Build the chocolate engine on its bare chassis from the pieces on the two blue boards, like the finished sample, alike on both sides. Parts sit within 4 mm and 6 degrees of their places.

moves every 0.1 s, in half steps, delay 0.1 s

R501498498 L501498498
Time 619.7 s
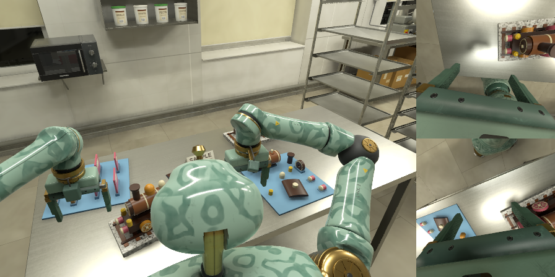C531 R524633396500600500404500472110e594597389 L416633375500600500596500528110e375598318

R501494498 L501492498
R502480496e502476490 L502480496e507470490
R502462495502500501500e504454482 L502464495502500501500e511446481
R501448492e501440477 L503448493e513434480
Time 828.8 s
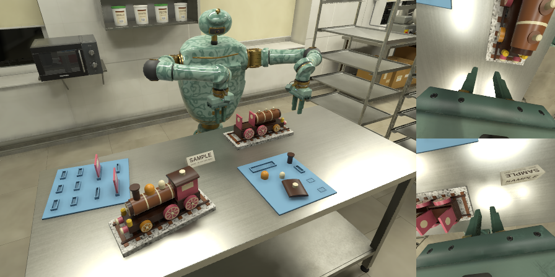C531 R508642516501600500413501450020e437585534 L614647547500600500469500595036e640594614

R419508432500492500500 L573512453499508497500
R417508431500492500500 L560508463499508497500
R416506433500492500500 L541506476498506499500e495500487
R419504436499492502500 L523504486
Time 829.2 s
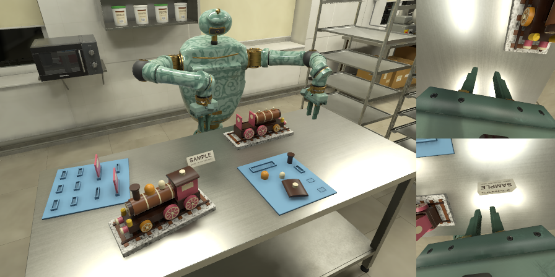C531 R491644501502600500417502445020e426586536 L627649539500600501474499597036e638596610

R429504443499494502500
R444504454500494500500
R463504471
R477502483
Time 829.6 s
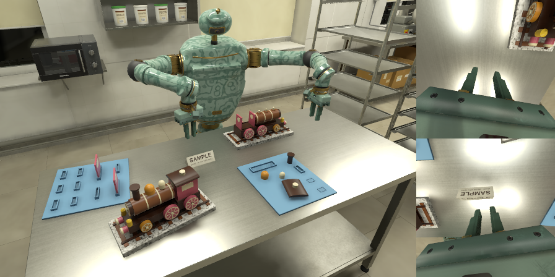C531 R479645491502600501419502441020e422587537 L628649538500600500474500597036e638596610

R491498492
R496498498
hold
hold
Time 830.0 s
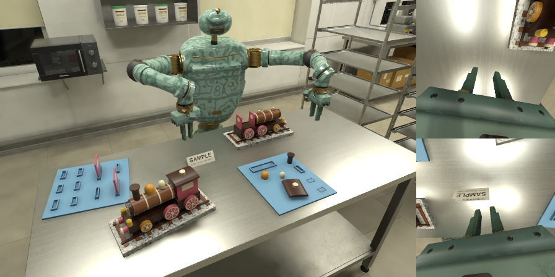C531 R477645490502600501419502441020e422587538 L628649538500600500474500597036e638596610

hold
hold
R504500502
hold
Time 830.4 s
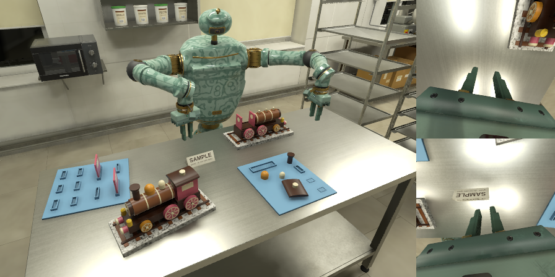C531 R478645490502600500419502441020e422587537 L628649538500600500474500597036e638596610

hold
hold
B501499499
B503496492
L500498500 B507491480
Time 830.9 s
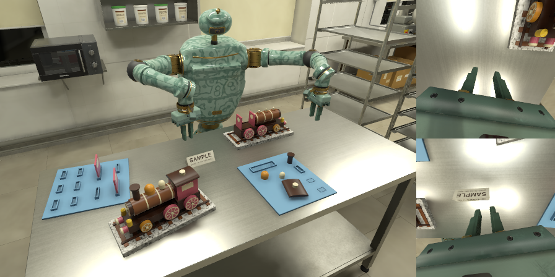C531 R477645490501600500419501441020e421587537 L628649538500600500474500597036e637596608

R496500498500498500500 B511484467
B514479457
B517475450
B518473446
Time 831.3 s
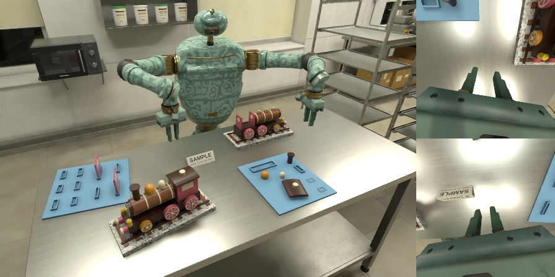C531 R455645487501600500414501450020e401587540 L609649518500600500485500599036e625596584

B518472444
B518473445
B516476451
B514480459
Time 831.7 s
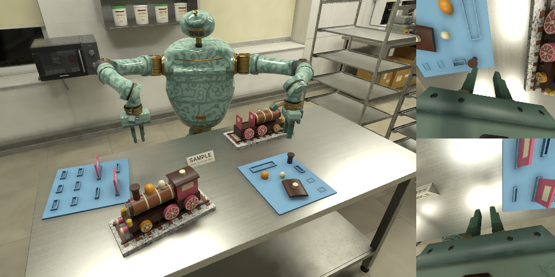C531 R419645486502600500407502464020e376587548 L577649492501600500501500600036e604596556

B511485469
B507491481
hold
hold
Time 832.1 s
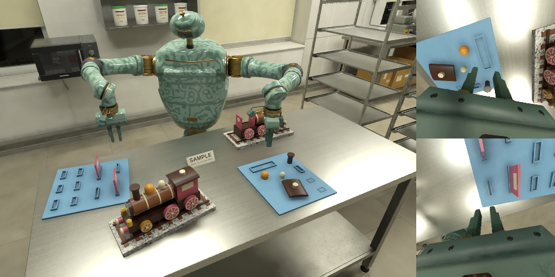C531 R402645488502600500404502472020e367587552 L560649481501600500509500600036e594596545

hold
hold
hold
R493502495 L505504493
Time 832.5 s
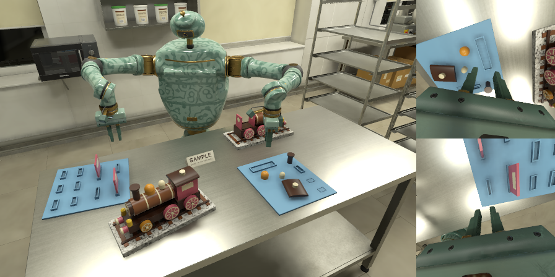C531 R403645488501600500404501472020e367587552 L560649481500600500509500600036e594596545

R485504489 L513512486
R470514478 L521528472
R457522468 L529540458
R443528455 L539552445
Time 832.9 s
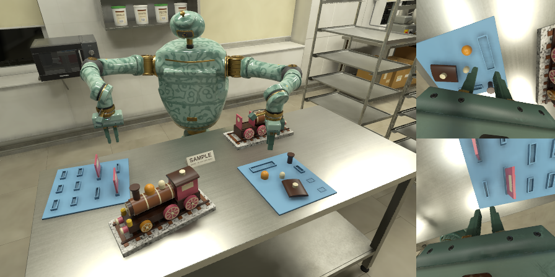C531 R398647485502600500404502472020e368589550 L564653477500600500509500600036e592599542

R435530450 L544560439
R441532455 L542560444
R454532465 L532552457
R474528480 L519540476
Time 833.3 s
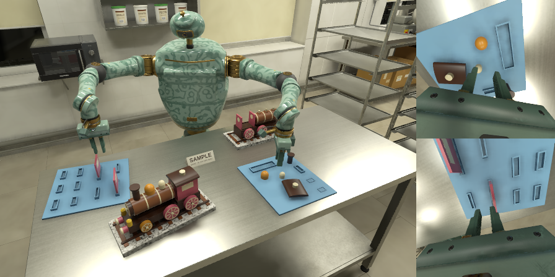C531 R386654475502600500404502472020e374594545 L572666465500600501509499600036e584605535

R488522493 L509528489
R496510498 L502512496
L502504501
hold
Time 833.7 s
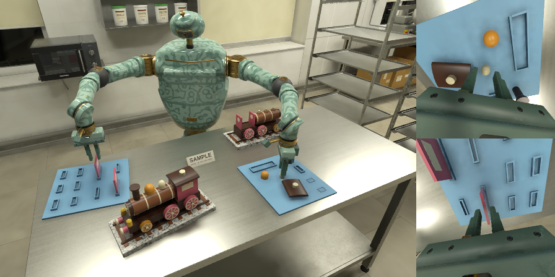C531 R383658473502600500404502472020e375596545 L574671463501600500509499600036e582608534

hold
R501508503 L500508500
R503518503499502502500 L499518502
R501526503 L499528502501502498500
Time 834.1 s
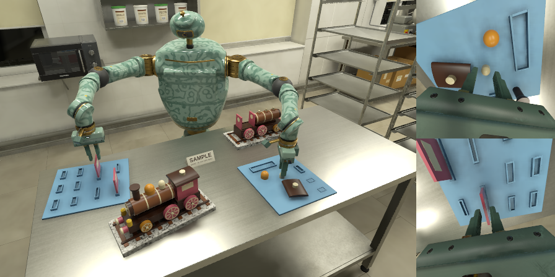C531 R384659473501600500404501472020e374597545 L574673463501600500509500600036e582609534

R499528502 L502530501
R499522502 L500524500500500500500
R502512501 L499512502
L499504502
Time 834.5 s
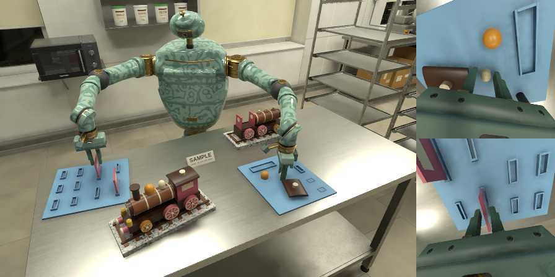C531 R384665473501600500404501473020e375599545 L574678463501600501510499600036e581611534

R499500502500500500480 L501500503500500500481
L500500500
hold
hold
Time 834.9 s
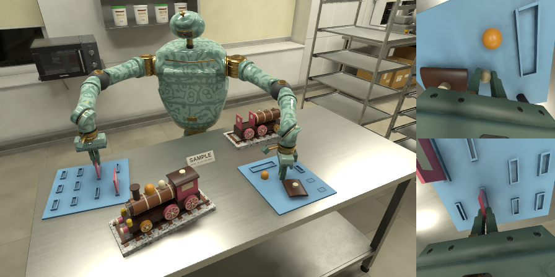C531 R384665473501600500404501473005e375599545 L574679463501600501510499600021e580611534

R502498501 L499498502
R502490501 L499488502
R499476502 L501474503
R499456502 L499452502
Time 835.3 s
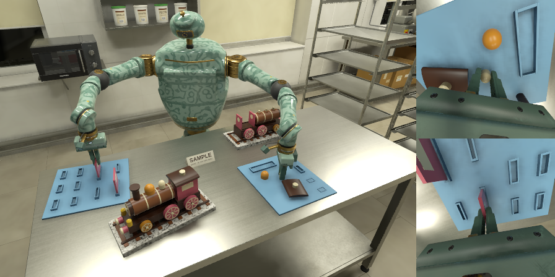C531 R384663473501600500404501473005e374598545 L574676463501600501510499600021e581610534

R505440504500498500500 L496436505e511464505
R520446509500490500500 L479434517
R537458516500480500500 L460442533500502500500
R560470526500468500500 L441446544500504500500
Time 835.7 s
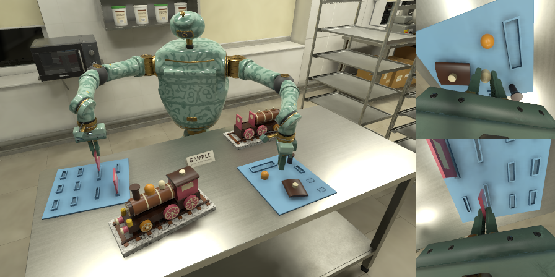C531 R388652475501600500406500466005e373592546 L570663466501600500510500599021e585603537

R579478534501458498500 L431446553502504501500
R590482539501452498500 L422446558502504501500
R594480539501450498500 L422448560502504501500
R598480541500448500500 L422448560502504501500
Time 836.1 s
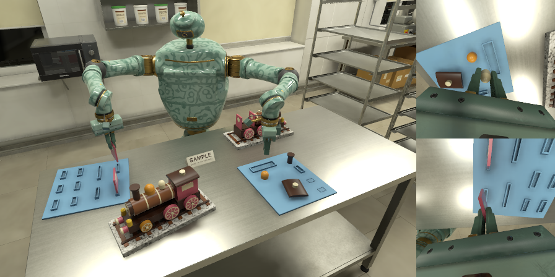C531 R406648482501600500423500437005e373588547 L554652477502600499513500599021e589597540

R599480539500448500500 L422446560502504501500
R596480540501450498500 L422446558502504501500
R594480539501450498500 L425448557502504501500
R596480540501450498500 L431452553
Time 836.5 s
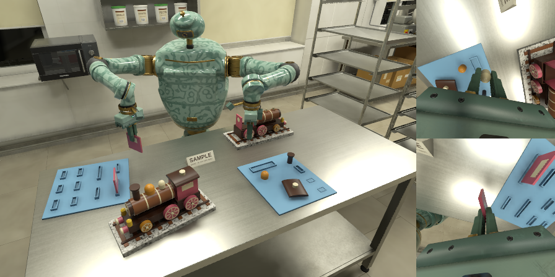C531 R426644491501600500452500412005e378584545 L538641489501600499516500599021e588590540

R596480540500450500500 L441460544502502501500
R594480539500450500500 L459472530502502501500
R593482536500450500500 L472482518
R584484532501456498500 L487492510
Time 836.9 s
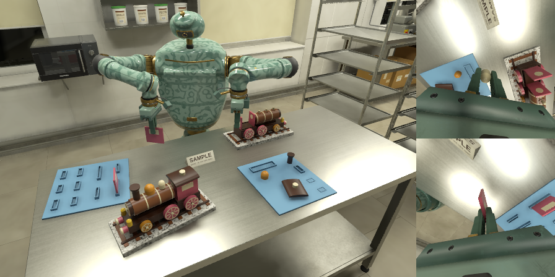C531 R447640499500600500488500401005e387580541 L528635496501600500517500598021e586585539

R569486528501464498500
R548490521500474500500 L499498502
R527492512500486500500
R513496506501494498500
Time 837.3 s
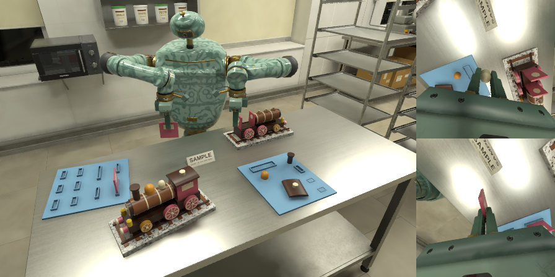C531 R457638503500600500508500400005e394578539 L528634496501600500517500599021e585585539

hold
R499500502500500500500
R499498502
B500501501
B496504510
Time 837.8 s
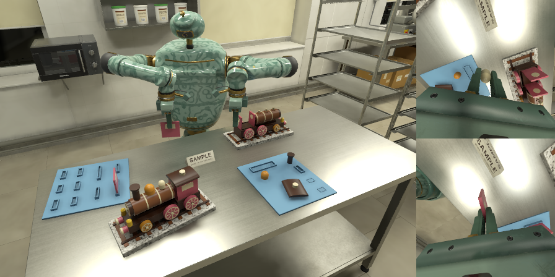C531 R458638504501600500508500400005e395578539 L528634496501600500517500599021e586585539

B490511525
B483518542
B478524555
B474528564
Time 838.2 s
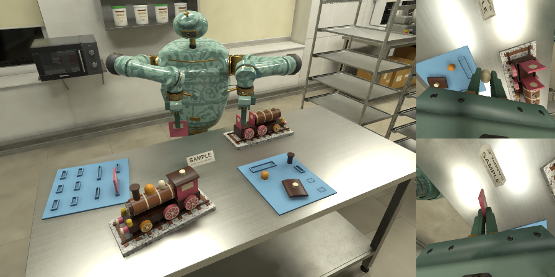C531 R475638507501600501517500401005e412578536 L545634505501600500508499600021e602585557

B473529567
B474528565
B477524557
B482519544
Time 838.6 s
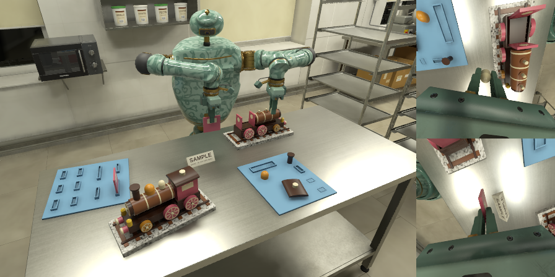C531 R511638519500600500536500407005e443578535 L580634531501600500489500599021e626585592

B489512527
hold
hold
hold
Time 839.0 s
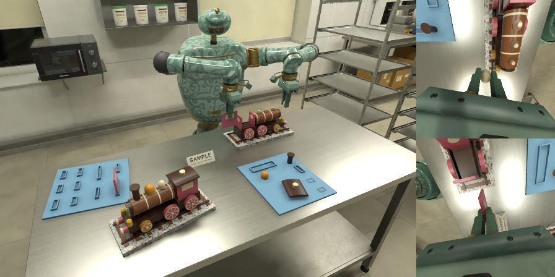C531 R523638525500600500542500409005e451578536 L591634542501600500482500598021e630585601

hold
hold
R504490506
R504480511
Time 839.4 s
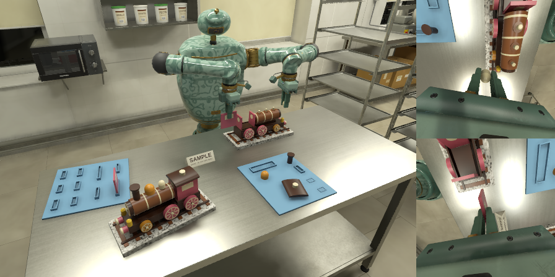C531 R523638525500600500542500409005e451578536 L591634541501600500482500598021e630585601

R513462521
R523450532
R533454545
R539468556
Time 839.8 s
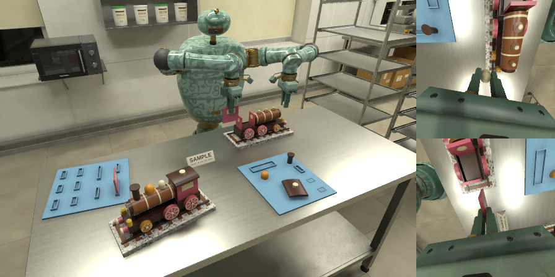C531 R526630530500600500542500409005e455573538 L591634541501600501483500598021e630585601

R548484569500502500500
R556494577
R552504571
R540512554
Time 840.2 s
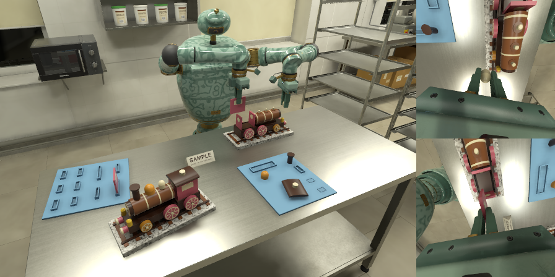C531 R537627544500600500541500409005e465571541 L591634541501600501483500598021e630585601

R522532534
R511552516
R504566506
R501568503
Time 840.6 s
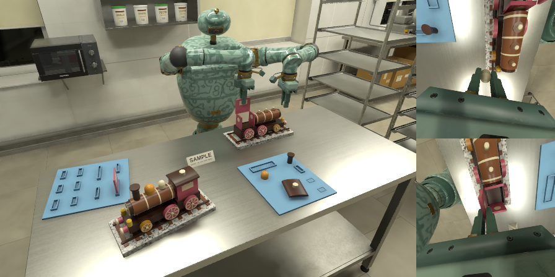C531 R541636550500600501541500409005e470577540 L591634541501600500483500598021e630585601

R499552502
R497532501
R497514501
hold
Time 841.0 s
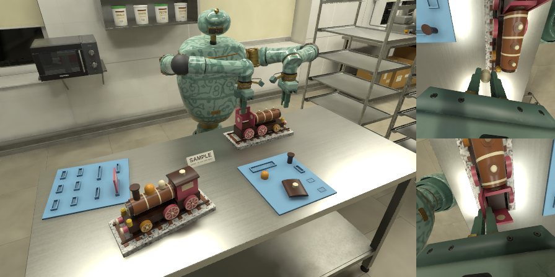C531 R541646550500600501541500409005e470582538 L591634541501600501483500598021e630585601

hold
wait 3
R498498499
hold
hold
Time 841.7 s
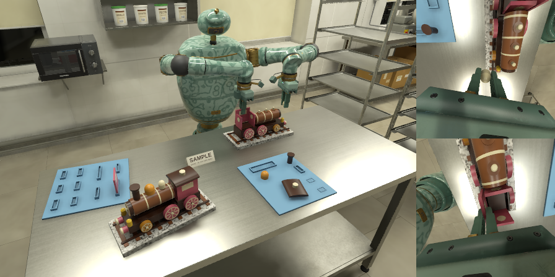C531 R541646550500600501541500409005e470582538 L591634541501600501483500598021e630585601

hold
R501500498
R502502496
R502504496
R500506500
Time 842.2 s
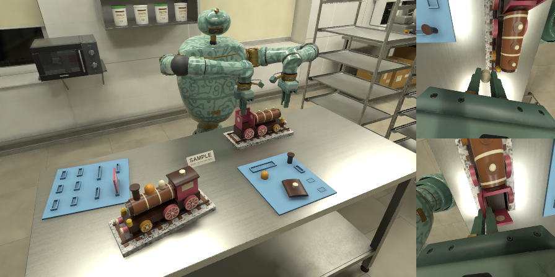C531 R541646549500600501541500409005e470582538 L591634541501600501483500598021e630585601

R499508502
R499512502
R499512502
R499510502
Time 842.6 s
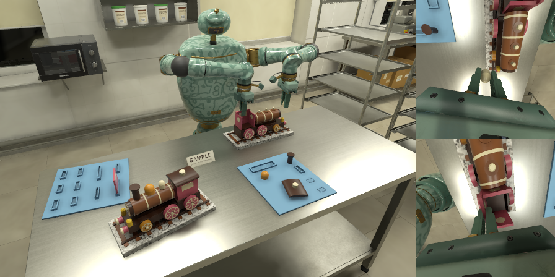C531 R541648549500600501541500409005e470584538 L591634541501600500483500598021e630585601

R500506500
R500504500
hold
R499500502
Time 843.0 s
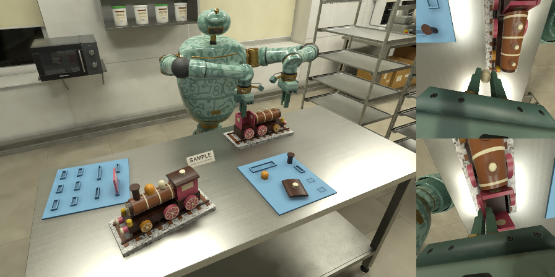C531 R541650549500600501541501409005e470584538 L591634541501600500483500598021e630585601

hold
hold
hold
hold
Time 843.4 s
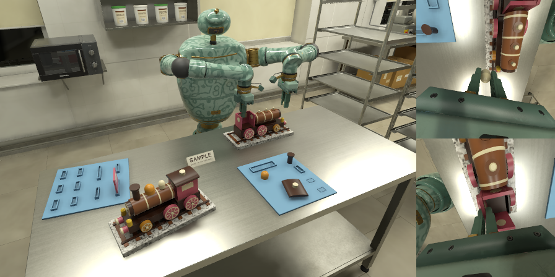C531 R541650549500600500541500409005e470584538 L591634541501600501483500598021e630585601

hold
R500500500500502500511
hold
hold
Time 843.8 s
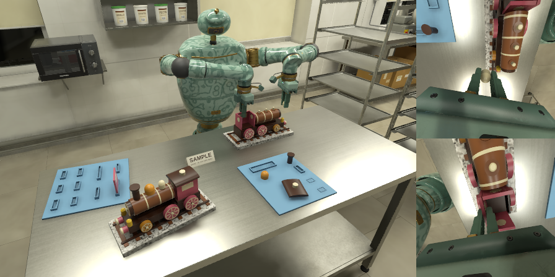C531 R541650549500600501540500409016e470584538 L591634541501600500483500598021e630585601

R499490502
R499478502500498500500
R496462498500500500500
R493452495500504500500
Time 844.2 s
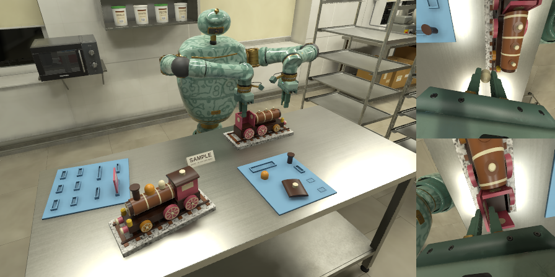C531 R541647549500600501541500409016e470582538 L591634541501600501483500598021e630585601

R481460479500514500500 L490500502
R466478459500524500500 L480502506
R448492440500534500500 L460504511
R438498427500542500504 L440506517
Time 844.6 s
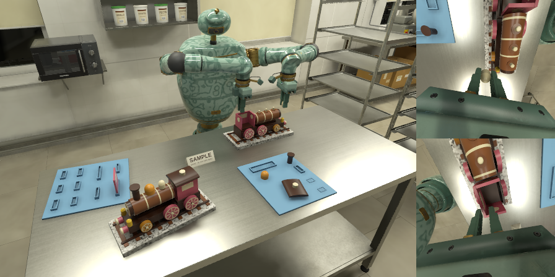C531 R536640543500600501529500404016e462579537 L588635542501600500482500598021e629585600

R432502420500548500500 L420508524
R432506420500548500500 L407510527501502503500
R432506420497546501500 L414514526
R433504418497548501500 L431518522
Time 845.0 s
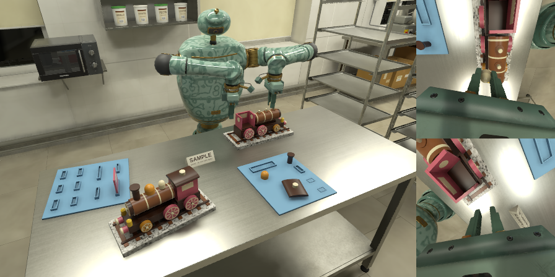C531 R522641526501600501494501400020e449581535 L571637547500600500483500599021e624583593

R434504421499548502500 L457520514
R433506418499548502500 L479520508
R433506418497546501500 L492514503
R434504421498546499500
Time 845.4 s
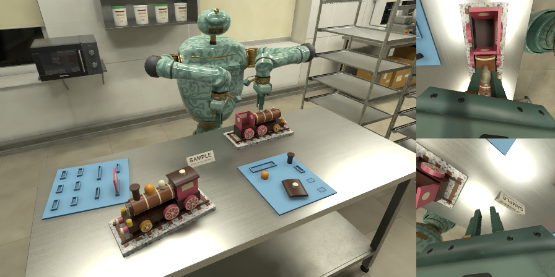C531 R508643508500600500460500408020e440583535 L562641549500600501483499599021e622584590

R432506420500548500500
R433506418499548502500
R435506419499546502500
R436506422497546501500
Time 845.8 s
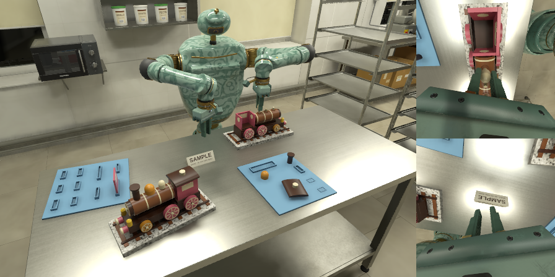C531 R494644490500600500430500428020e436585535 L562642549500600500483499599021e622584590

R442504429497542501500
R450504439497536501500
R465502456499526502500
R479500473500516500500
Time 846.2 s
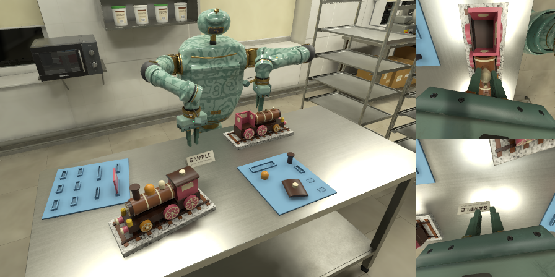C531 R482645476500600500412500452020e439588534 L562641549500600501483499599021e622584590

R492500488498508499500
hold
R500498500
hold
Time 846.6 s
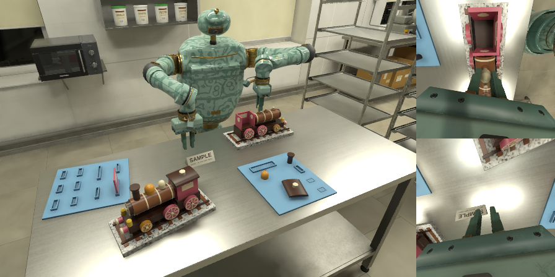C531 R480645473500600500410500457020e440589534 L562641549500600501483499599021e622584590

hold
L500502500
L500504500
L499508502498500499500
L499512502
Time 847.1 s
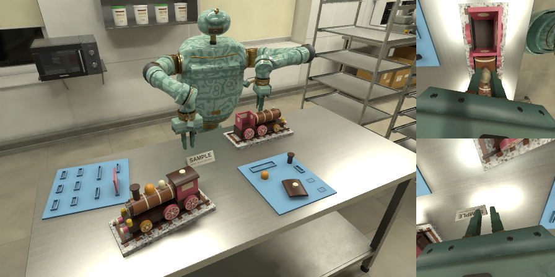C531 R480645473500600499410500457020e440588534 L562642549500600500483500599021e622585590

L499514502
L500516500
L500512500
L499506502
